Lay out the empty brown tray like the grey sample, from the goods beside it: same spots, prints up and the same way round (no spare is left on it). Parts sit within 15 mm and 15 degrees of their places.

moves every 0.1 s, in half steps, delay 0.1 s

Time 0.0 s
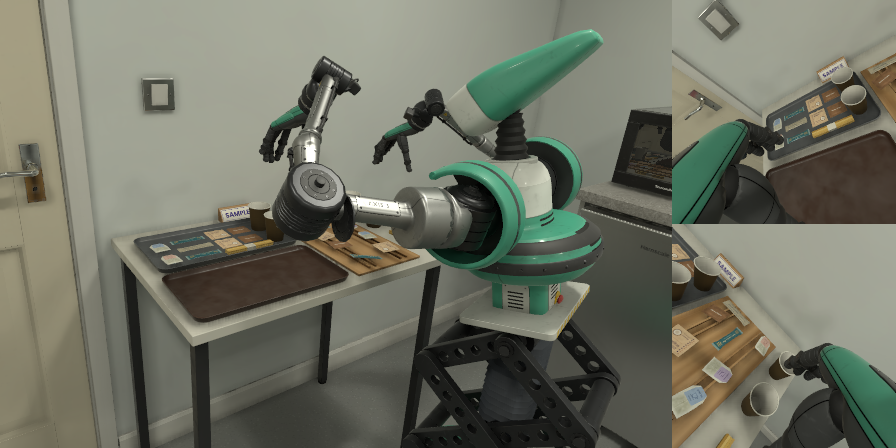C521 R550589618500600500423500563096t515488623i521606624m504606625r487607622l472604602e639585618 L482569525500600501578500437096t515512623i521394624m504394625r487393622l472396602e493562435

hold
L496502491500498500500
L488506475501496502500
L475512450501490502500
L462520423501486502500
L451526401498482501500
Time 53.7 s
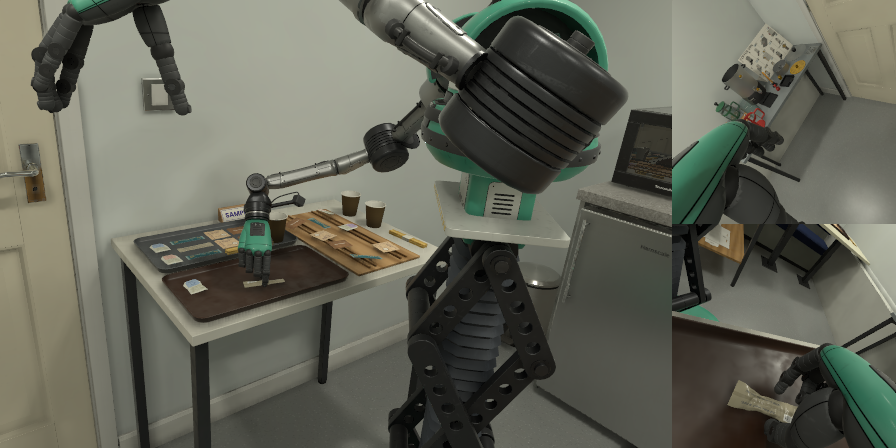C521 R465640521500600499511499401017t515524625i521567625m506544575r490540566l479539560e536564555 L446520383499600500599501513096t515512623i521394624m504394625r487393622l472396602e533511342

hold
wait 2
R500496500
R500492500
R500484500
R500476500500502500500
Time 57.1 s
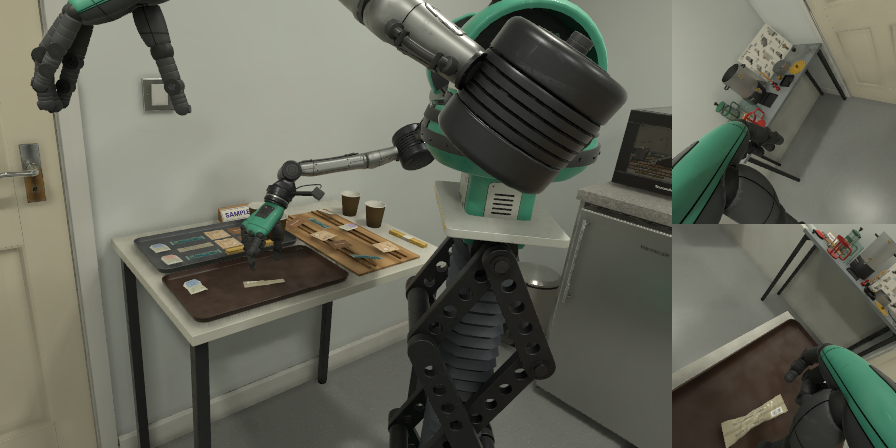C521 R466630521500600499438499421044t515505623i515583617m506544575r490540566l479539560e557565567 L446520383499600500599501513096t515512623i521394624m504394625r487393622l472396602e533511342

R508502499500596500500t501509488i501490496e568546449
R508502499500598500500t501511494i501490499
R507502501502600499500t501510498i502488500
R505504502502600499500t501511499i500495500
R505504502502600499500i501495500
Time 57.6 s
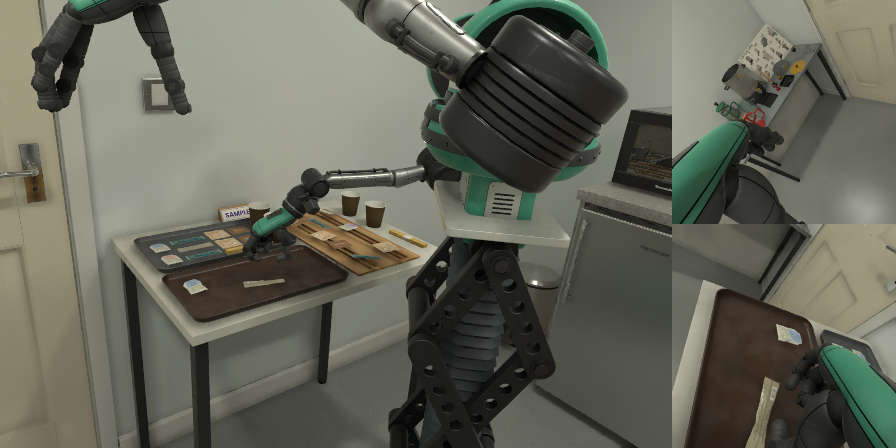C521 R468631521499600499400499492018t517522607i517567608m506544575r490540566l479539560e572576554 L446520383499600500599501513096t515512623i521394624m504394625r487393622l472396602e533511342

R507504501502598499500t500505500e495530398
R509504501501598497500t500500501i500499499e468514442
R507504501503592497500t500500499i501494498m500500498r500500499l500500499e447506476
R507504501503586497500t501499500i500499500m500500499r501500500l500499500e438500486
R506504500501568497500t500501499r501500500e442498491
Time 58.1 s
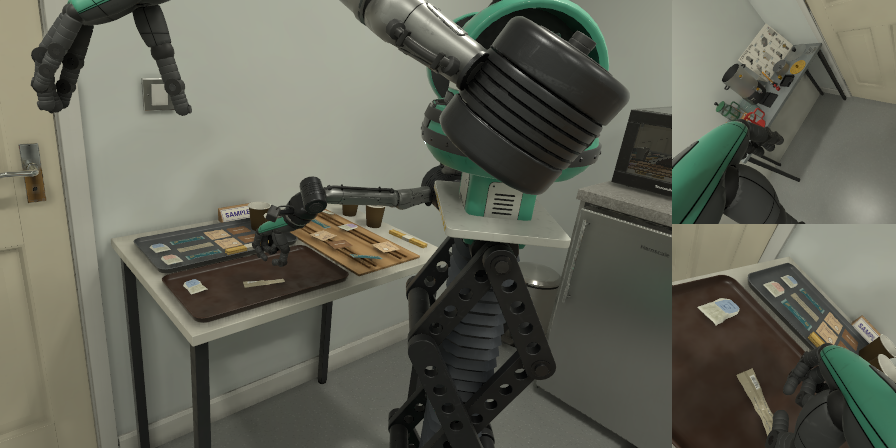C521 R470631522499600499423499563009t517529607i518562607m506544575r490540566l479539560e570582534 L446520382499600500599501513096t515512623i521394624m504394625r487393622l472396602e533511342

R504500498501550497500t501508497i501496498m500500499r500500498l500500499e454494497
R504502500501530497500t500502500i500501500m500500501r499500500l500501500
R502500499t500502500i500498500m500500501
Rt500498502i499503502l500500501
hold
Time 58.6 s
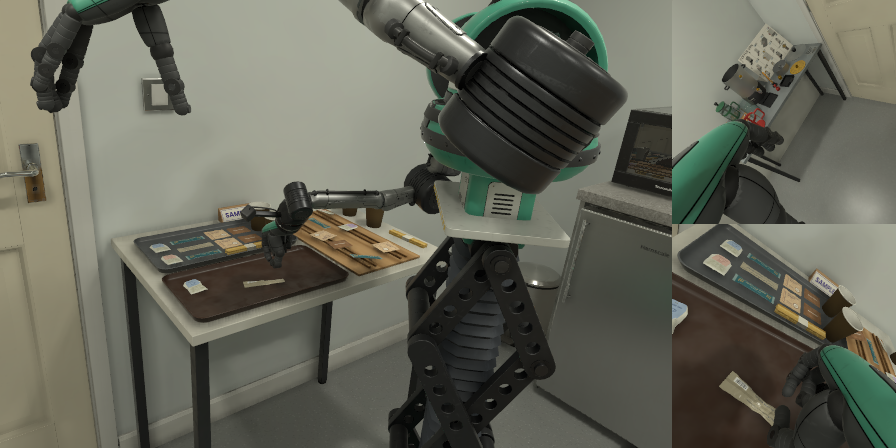C521 R471632522499600501459499591003t518533605i519559606m506543573r490540565l479539559e561582532 L446520382499600500599501513096t515512623i521394624m504394625r487393622l472396602e533511342

hold
R487504505484502492500t500499500i500502500e479492522
R473510509469504487500e462488524
R468526511474510489500e457488515
R474546504487512494500e461490505
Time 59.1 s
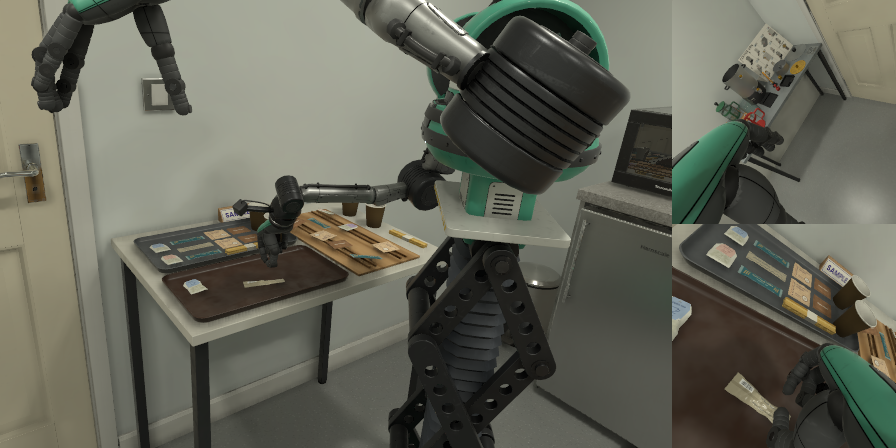C521 R468633523505599488461513591007t518532606i518562608m506544574r490540566l478539560e557581535 L446520382499600500599501513096t515512623i521394624m504394625r487393622l472396602e533511342

R484550502497510499500e472494501
R492542501500506500500e486496497
R500532500
R502524499
R501514502
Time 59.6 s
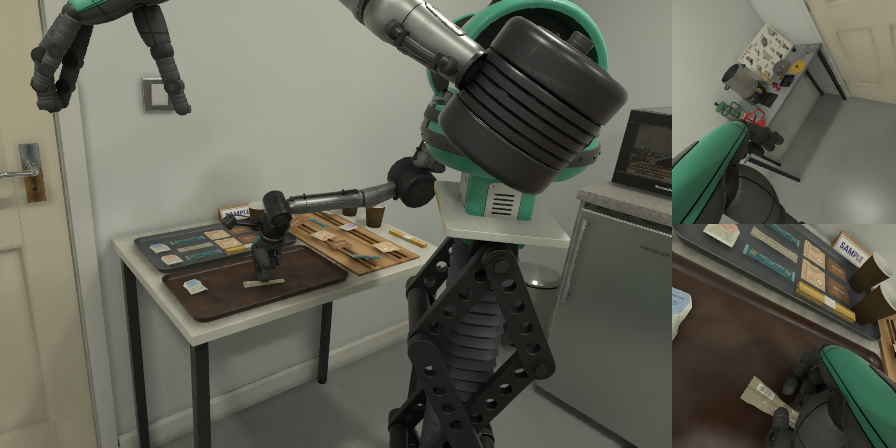C521 R465643523506599485467516593007t518531606i518562608m506544574r490540566l478539560e551579535 L446520382499600500599501513096t515512623i521394624m504394625r487393622l472396602e533511342

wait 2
R500500500i499501500
hold
Rt500505500i500496500
hold
Ri501495500
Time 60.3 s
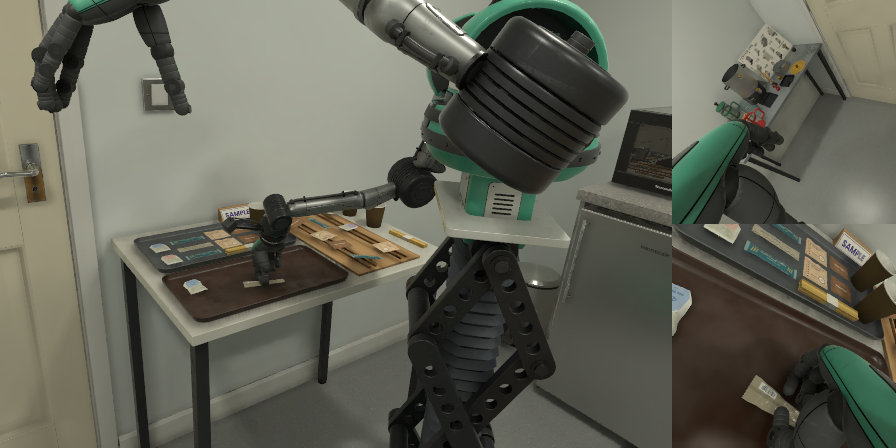C521 R465645523506599485467516593006t518532606i518562607m506544574r490540566l478539560e551579534 L446520382499600500599501513096t515512623i521394624m504394625r487393622l472396602e533511342

Ri501495500
Ri501495500
Rt499501500i500495500
Rt500502500i500495500
Rt500503500i500495500
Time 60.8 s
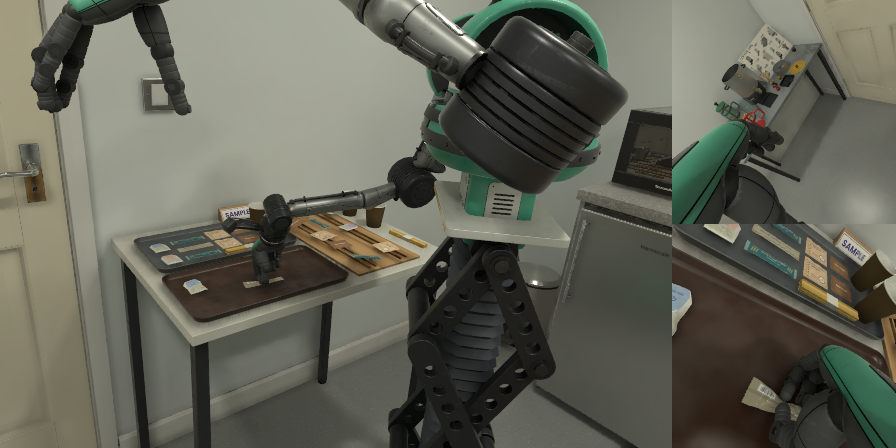C521 R465645523506599485467516593000t517537606i519554608m506544574r490540566l478539560e551579534 L446520382499600500599501513096t515512623i521394624m504394625r487393622l472396602e533511342

Rt500504500i501495499
Rt500505499i501495498
Rt501502499i501498499
Rt502504497i501496497m500500499r500500499l501500499
Rt502507496i501494496m500500497r500500497l501500497
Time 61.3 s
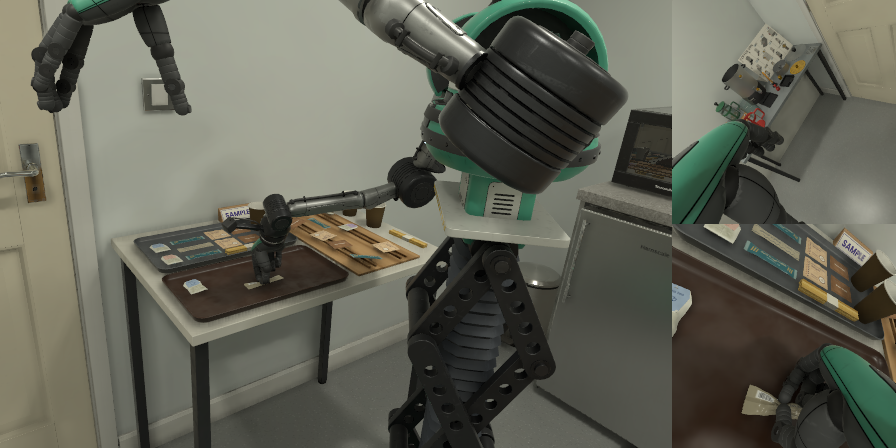C521 R465645523506599485467516593000t516537608i520552609m506544574r490540566l478539560e551579534 L446520383499600500599501513096t515512623i521394624m504394625r487393622l472396602e533511342

hold
Rm500500497r500500497l501500497
Rm500500497r500500497l501500497
Rm500500497
Rm500500497r500500497l500500498
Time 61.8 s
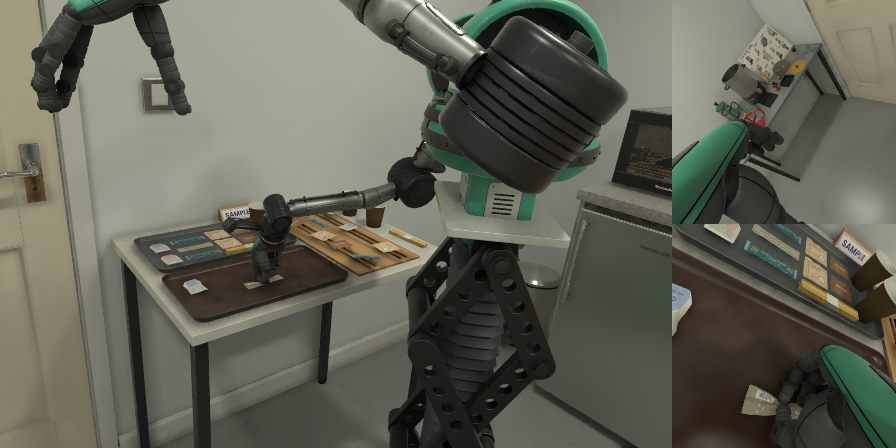C521 R465645523506599485467516593000t516537607i520551608m506544569r490540561l479539555e551579534 L446520383499600500599501513096t515512623i521394624m504394625r487393622l472396602e533511342

Rm500500497r500501497l500500498
Rm500500497l500500498
Rm500500497r500501498l500501498
Rm500500497r500501498
R500498500m500501498
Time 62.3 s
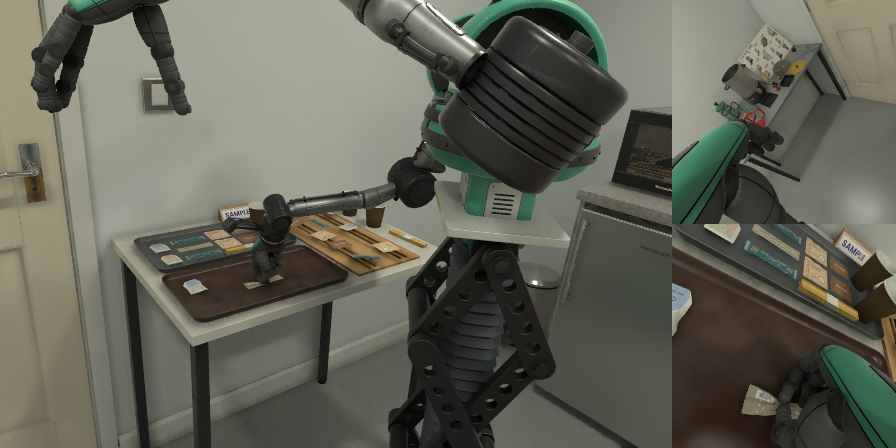C521 R465645523506599485467516593000t516537607i520551608m506544565r490541558l479540552e551579534 L446520383499600500599501513096t515512623i521394624m504394625r487393622l472396602e533511342

R500494500r500501499l500501499
R500488500m500501499r500501499
R500482500l500501499
R502476499r499502499
R500474500
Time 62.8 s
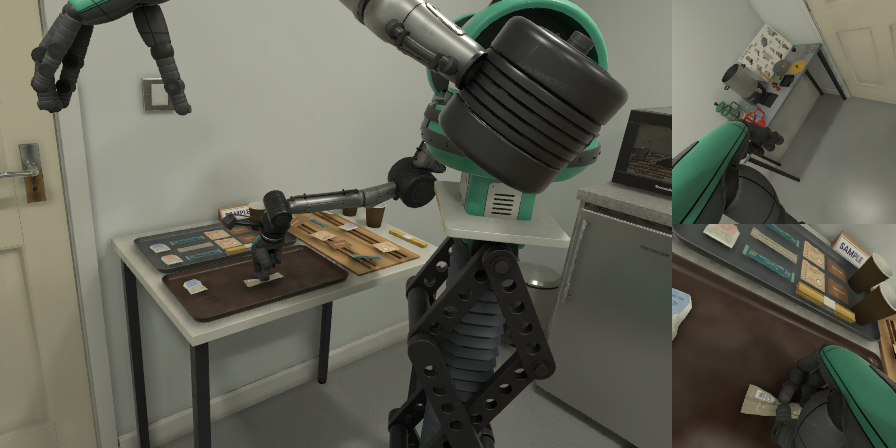C521 R465643523506599485467516593000t516537607i520551608m506545563r490542556l478541551e551579535 L446520383499600500599501513096t515512623i521394624m504394625r487393622l472396602e533511342

R501474502
R500478500
hold
hold
R500500500
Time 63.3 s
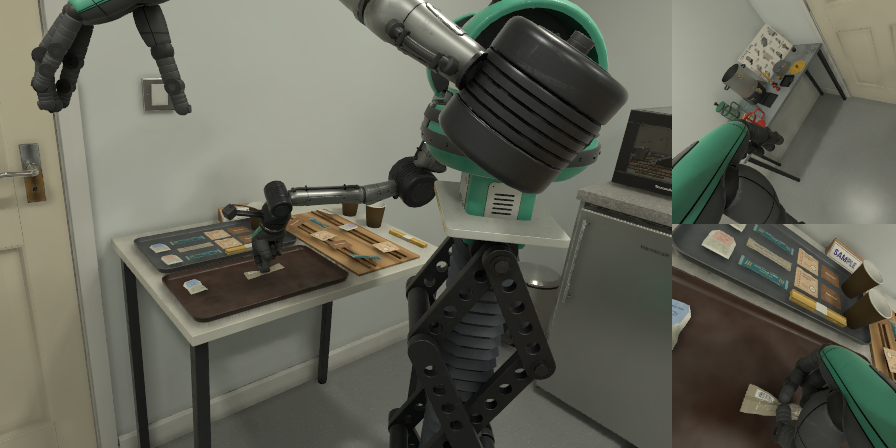C521 R465638523506599485467516593000t516537607i520552608m506545563r490543556l478542551e551579536 L446520383499600500599501513096t515512623i521394624m504394625r487393622l472396602e533511342

hold
hold
hold
hold
hold
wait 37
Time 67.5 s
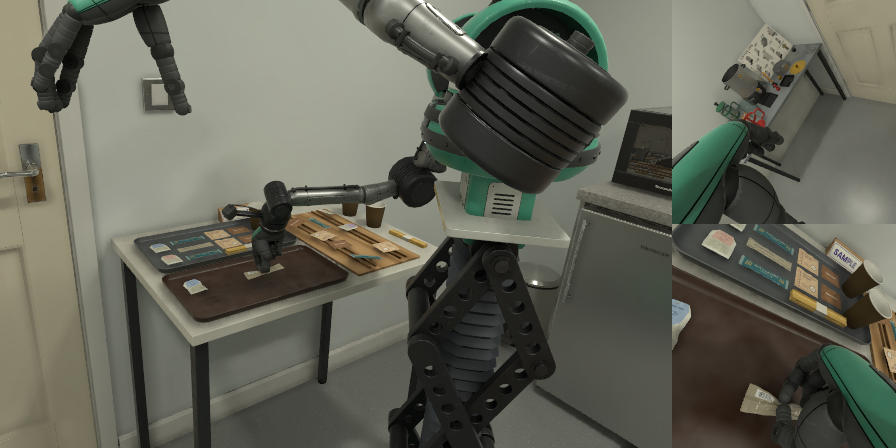C521 R465638523506599485467516593000t516537607i520552608m506545563r490543556l478542551e551579536 L446520383499600500599501513096t515512623i521394624m504394625r487393622l472396602e533511342

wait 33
R505486507500496500500
R516474517501490502500
R533468538503480501500
R552474559503472501500
R568480576503460501500
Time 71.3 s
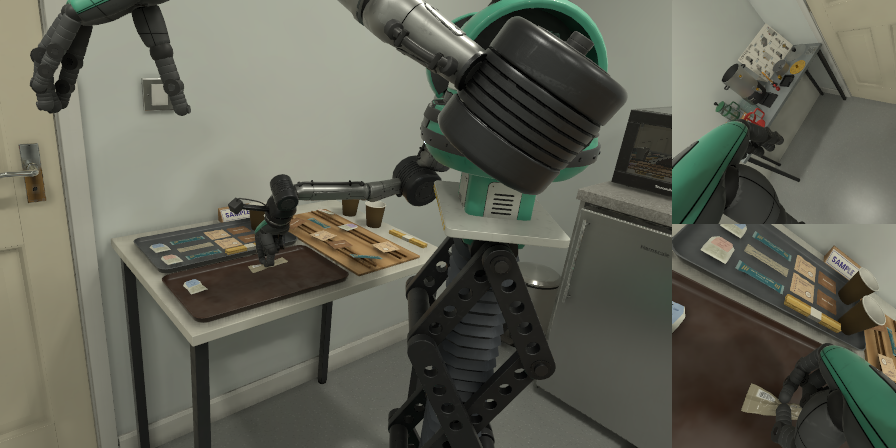C521 R468634526506599486461515591000t516537607i520552608m506545563r490543556l478542551e556579540 L446520382499600500599501513096t515512623i521394624m504394625r487393622l472396602e533511342

R576488586503450503500e600458613
R579494589503444503500e601434621
R578496587503442503500
R576498586503440503500
R575500584502438504500
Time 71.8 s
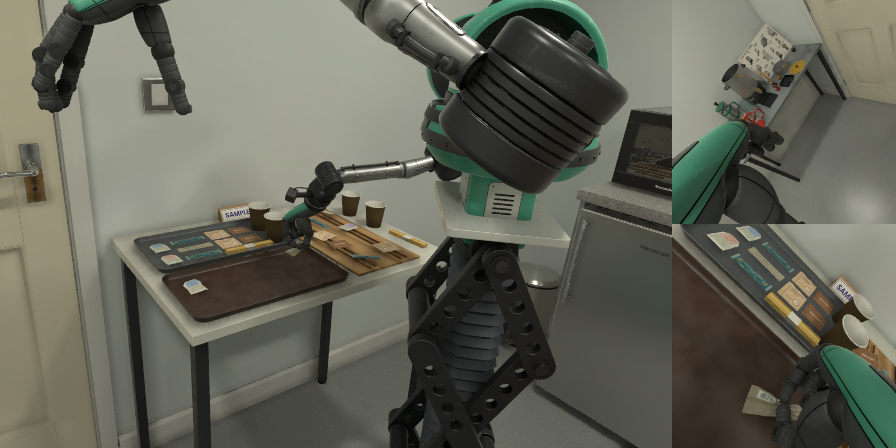C521 R484631545508599492430511570000t516537607i519552608m506545563r490543556l478542551e579567567 L446520383499600500599501513096t515512623i521394624m504394625r487393622l472396602e533511342

R576500586502438506500
R573500585502442506500e514332587
R560500568502452504500e484348567
R546500550499462503500e479390539
R537502539498468501500e502438514
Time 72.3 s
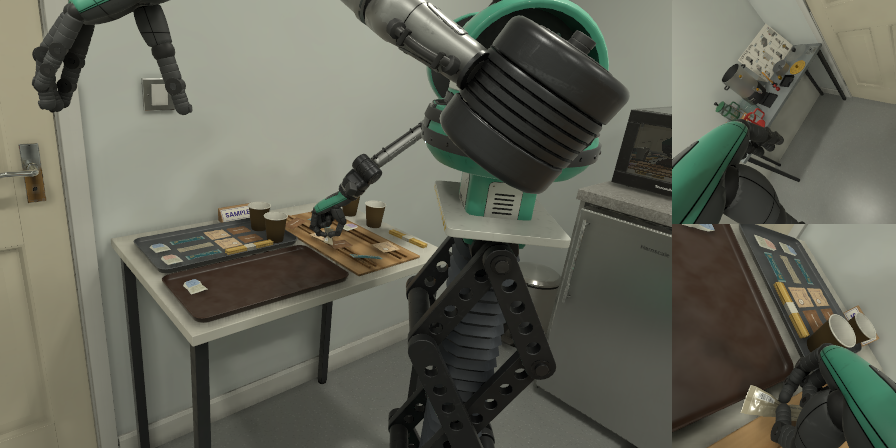C521 R503630567507600499404507526000t516537608i519552608m506545563r490543556l478542551e588530590 L446520383499600500599501513096t515512623i521394624m504394625r487393622l472396602e533511342

R537500539500470500500e531478496
R538500541500474500500e560506482
R536500541501478502500e564518476
R533500538499480503500e562522473
R531502535501478502500e550524473
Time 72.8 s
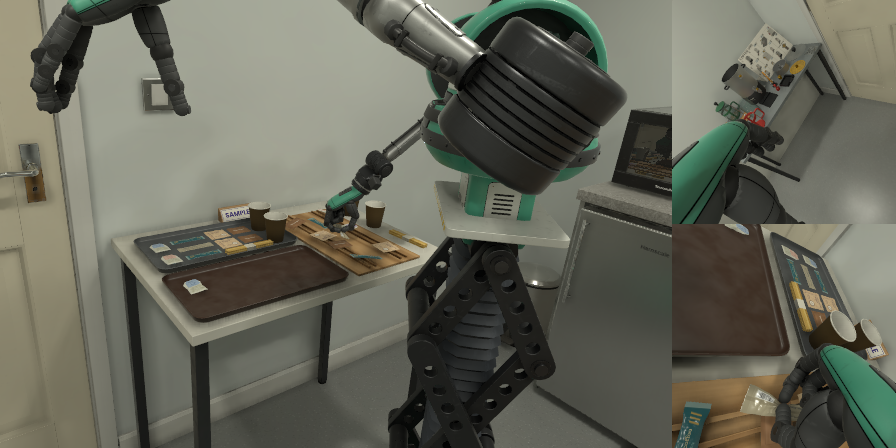C521 R513630578505600500400505498000t517537608i519552608m506545563r490543556l478542551e596524589 L446520382499600500599501513096t515512623i521394624m504394625r487393622l472396602e533511342

R530502536501478502500e540518477
R534504540501476502500e539522473
R541508548500476504500e548544459
R543510547498476505500e547564446
R537516537498478505500e533568448
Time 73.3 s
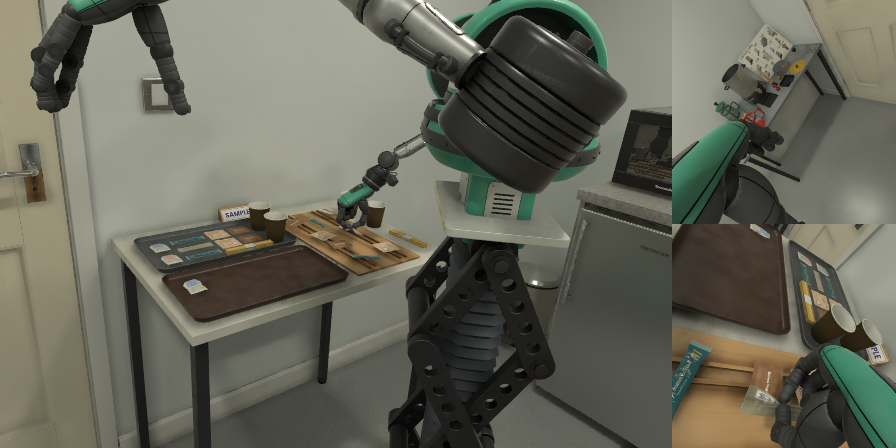C521 R520631587504600501402504481000t517537608i519552608m506545563r490543556l478542551e608531581 L446520383499600500599501513096t515512623i521394624m504394625r487393622l472396602e533511342

R524516527498484505500e516554459
R512514513e504532479
hold
hold
R500498500
